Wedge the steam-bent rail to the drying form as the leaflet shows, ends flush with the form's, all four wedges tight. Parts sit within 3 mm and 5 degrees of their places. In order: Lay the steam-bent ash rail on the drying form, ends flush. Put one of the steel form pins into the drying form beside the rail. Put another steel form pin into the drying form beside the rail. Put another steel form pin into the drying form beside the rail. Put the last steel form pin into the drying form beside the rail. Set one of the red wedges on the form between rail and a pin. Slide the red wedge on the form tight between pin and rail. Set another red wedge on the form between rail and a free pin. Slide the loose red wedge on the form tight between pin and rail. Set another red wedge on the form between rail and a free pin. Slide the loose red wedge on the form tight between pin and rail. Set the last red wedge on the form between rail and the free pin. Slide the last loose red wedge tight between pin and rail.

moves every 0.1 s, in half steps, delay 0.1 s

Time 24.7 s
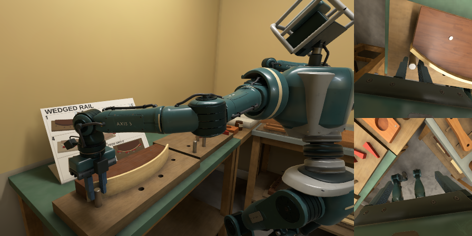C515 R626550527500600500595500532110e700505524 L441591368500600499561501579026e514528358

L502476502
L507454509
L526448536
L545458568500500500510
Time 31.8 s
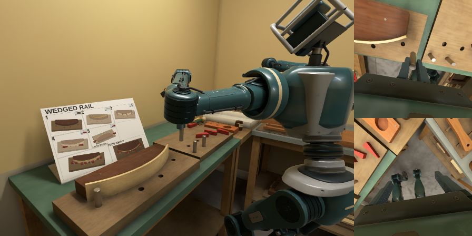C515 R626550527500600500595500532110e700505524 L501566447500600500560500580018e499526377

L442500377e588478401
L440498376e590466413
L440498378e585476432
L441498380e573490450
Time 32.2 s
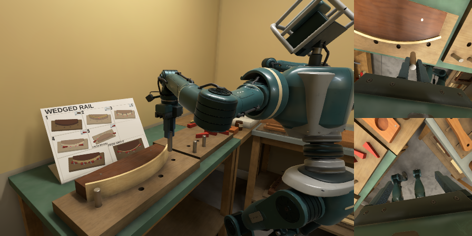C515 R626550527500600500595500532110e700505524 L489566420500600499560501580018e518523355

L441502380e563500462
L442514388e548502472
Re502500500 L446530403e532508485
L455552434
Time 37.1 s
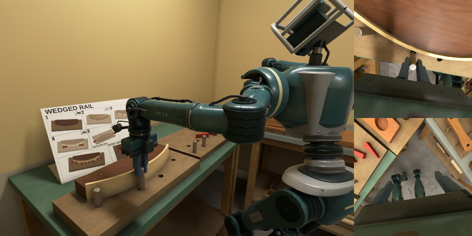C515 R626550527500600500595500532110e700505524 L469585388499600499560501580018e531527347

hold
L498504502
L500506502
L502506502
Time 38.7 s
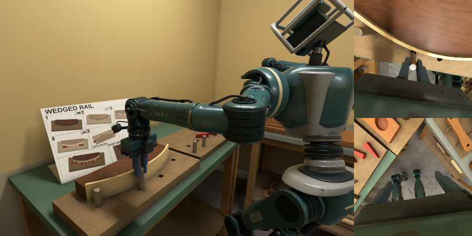C515 R626550527500600500595500532110e700505524 L469585388500600500560500580018e531527347

L496506501
L496506503
L497504505
L501506504
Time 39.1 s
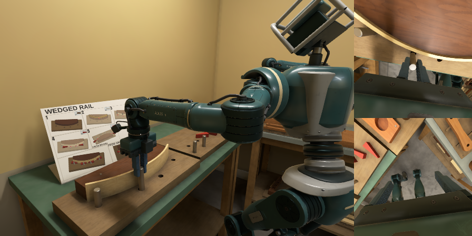C515 R626550527500600500595500532110e700505524 L468585388500600499560501580018e530527347

hold
L500504500
hold
L500506500
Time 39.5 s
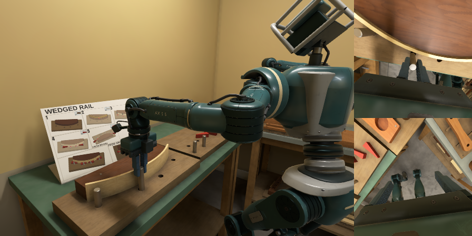C515 R626550527500600500595500532110e700505524 L468585388499600499560501580018e530527347

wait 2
L502506502
L507506503
hold
L506506499
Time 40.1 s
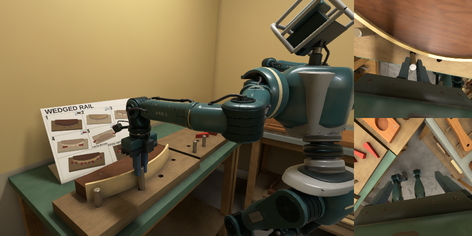C515 R626550527500600500595500532110e700505524 L469585389499600499560502580018e531527347

L508506499
L508506499
L508506497
L506506497
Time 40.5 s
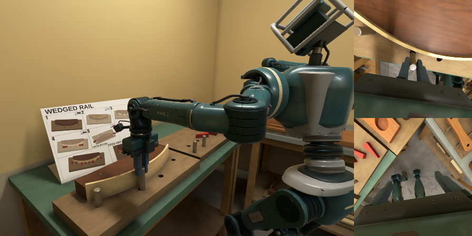C515 R626550527500600500595500532110e700505524 L469585388498600499560502580018e532527346

L504506497
L499506496
hold
L499506496
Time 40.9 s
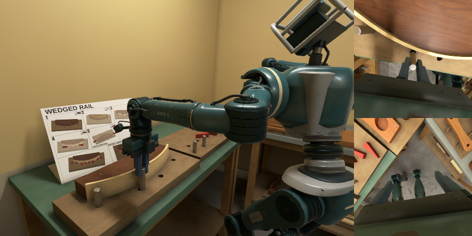C515 R626550527500600500595500532110e700505524 L470585388499600500560501580018e532527346

L497506494
L495506495
L495506495
hold
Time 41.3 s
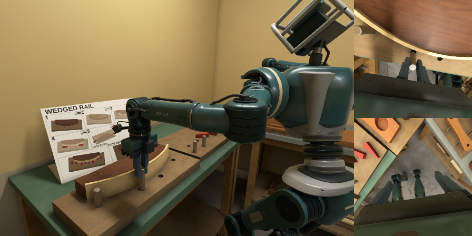C515 R626550527500600500595500532110e700505524 L469585387500600500560500580018e532527346

L493506497
L491506497
hold
L496504499
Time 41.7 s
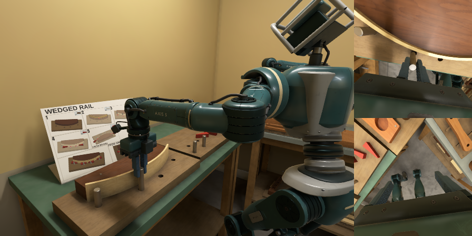C515 R626550527500600500595500532110e700505524 L468585387500600500560500580018e531526347

L496506501
L496506503
L496506503
L497504505
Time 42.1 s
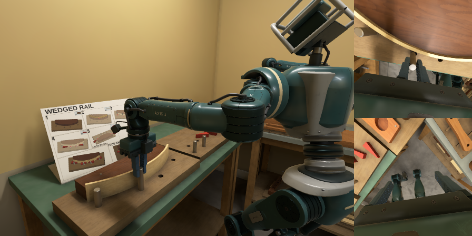C515 R626550527500600500595500532110e700505524 L468585387500600499560501580018e530526347

L499506506
hold
L501504506
L501504508
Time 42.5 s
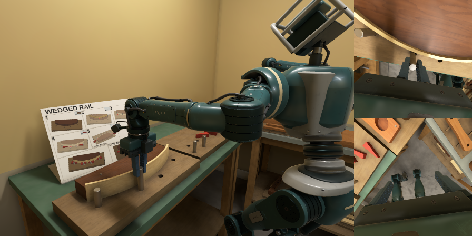C515 R626550527500600500595500532110e700505524 L468585388499600498560502580018e530526347

L501506506
L502502500
L502502498
L502504498
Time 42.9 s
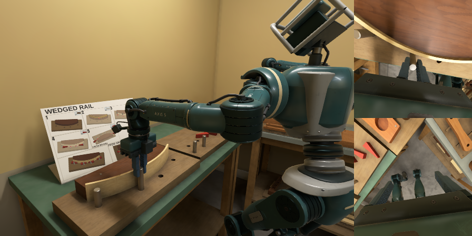C515 R626550527500600500595500532110e700505524 L468586389499600500560501580018e530527347

L500504498500500500500
L500504500
L500506500
R500500500 L500506500500500502500
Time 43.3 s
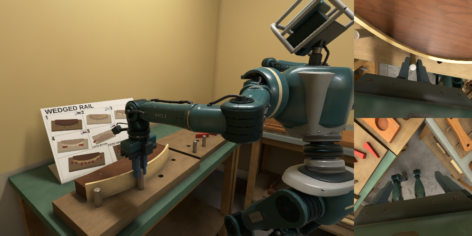C515 R626550527500600500595500532110e700505524 L468587389499600500560501580018e530527347

L500506500
L500506500
L498506500
L498506500
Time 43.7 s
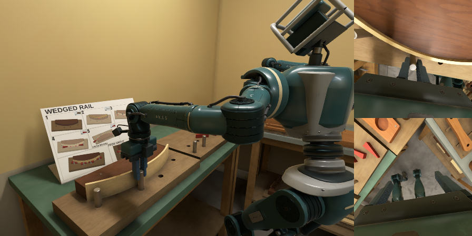C515 R626550527500600500595500532110e700505524 L468589389498600500560501580018e531527347

L500506500
L500508500
L500508500
L500506500
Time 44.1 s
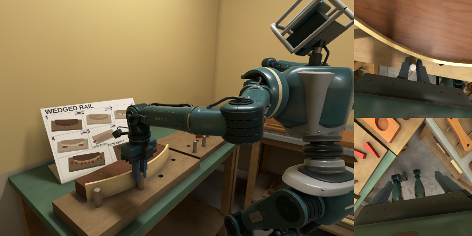C515 R626550527500600500595500532110e700505524 L468591389498600500560501580018e530527347

L500506500
L498506500
L498506500
L500508500
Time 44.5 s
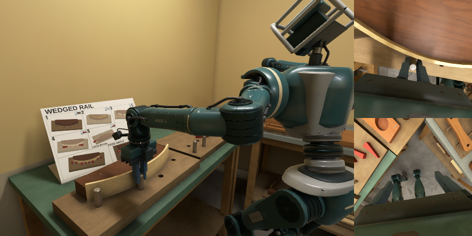C515 R626550527500600500595500532110e700505524 L468592389498600500560501580018e530528347

L500510500500500498500
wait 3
L502508500
hold
hold
L498500500500500500500
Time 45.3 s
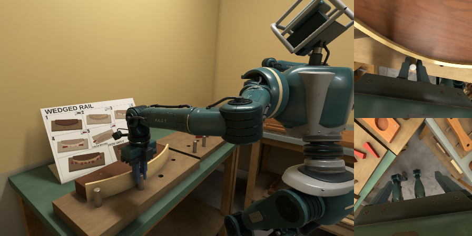C515 R626550527500600500595500532110e700505524 L468592389498600500560501580018e530528347

hold
hold
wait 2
L500502500500500500510
L500502500500500500508
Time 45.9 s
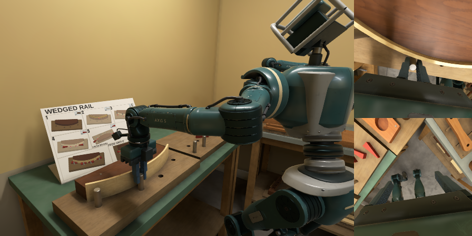C515 R626550527500600500595500532110e700505524 L468592389499600500560501580018e530528347

hold
L500500500
L500486502
L503462504
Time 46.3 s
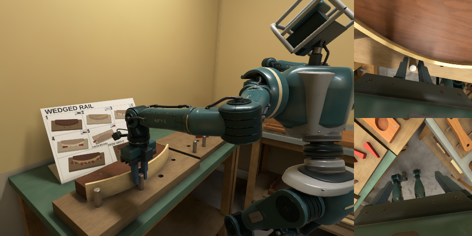C515 R626550527500600500595500532110e700505524 L468592389499600500560501580026e530528347

L515446520
L536446549
L555462578500500500510e491496505
L568484597e478502514
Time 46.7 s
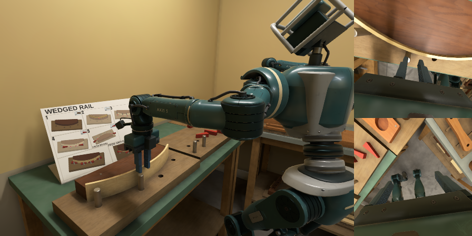C515 R626550527500600500595500532110e700505524 L471582394499600500560501580026e530524347

L573500604500500498500e467502519
L575504606e454504529
L575502608e442500541
L575504608e433496551
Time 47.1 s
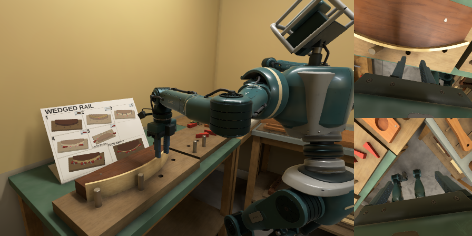C515 R626550527500600500595500532110e700505524 L486581416499600500560501580036e524525351

L574504608e424500569
L574504608500502498500e416498584
L574502608e415496602
L573502606
